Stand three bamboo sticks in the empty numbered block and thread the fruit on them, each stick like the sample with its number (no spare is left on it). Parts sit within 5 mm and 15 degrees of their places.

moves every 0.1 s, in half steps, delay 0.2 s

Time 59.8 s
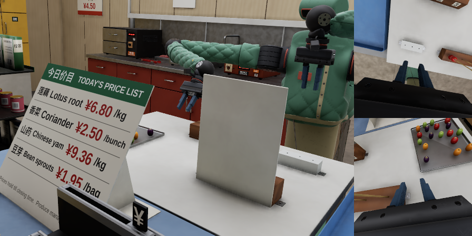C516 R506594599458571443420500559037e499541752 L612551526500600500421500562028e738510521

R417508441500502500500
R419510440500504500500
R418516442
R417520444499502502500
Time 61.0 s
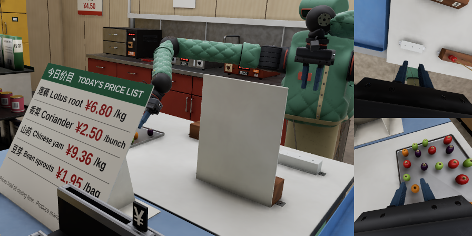C516 R462606571456571445422500562037e493537725 L612551526500600500421500562028e739510521

hold
hold
hold
R504514500
R504532500
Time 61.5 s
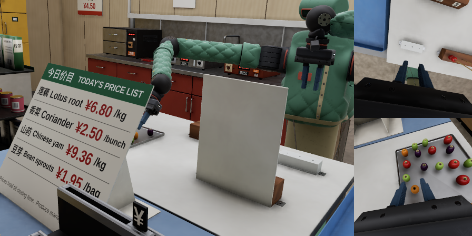C516 R462607571456571445422500562037e493537725 L612551526500600500421500562028e739510521

R504540500
R503534499
R502520501
R503508502
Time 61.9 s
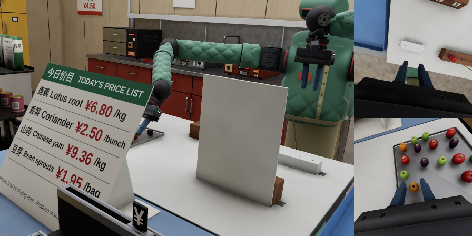C516 R463615571456571445422500563037e493540723 L612551526500600500421500562028e739510521

hold
hold
R503496499500500500485
hold
R502496501
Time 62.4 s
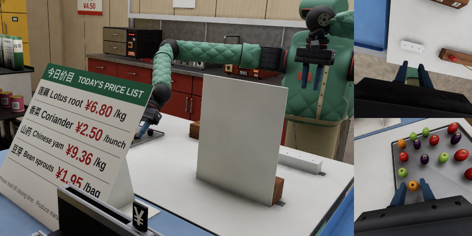C516 R463617571456571445422500562037e493540723 L612551526500600500421500562028e739510521

hold
hold
hold
R503474502500500500497
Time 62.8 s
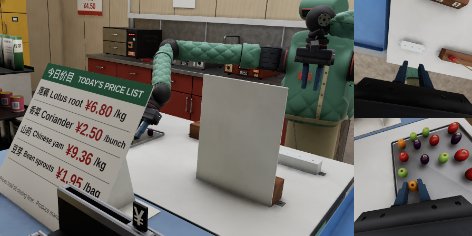C516 R463617571456571445422500562024e493541723 L612551526500600500421500562028e739510521

R504450500
R519426495e500478488
R537412489502498501500e500472484
R556410484e500476481
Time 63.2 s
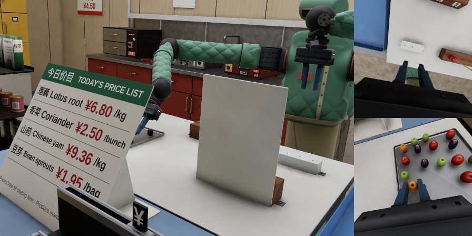C516 R464608570456571445422500562024e493538724 L612551526500600500421500562028e739510521

R570418481500498500500e499478474
R577422481500498500500e499474474
R577426483500496500500e500474472
R580430487
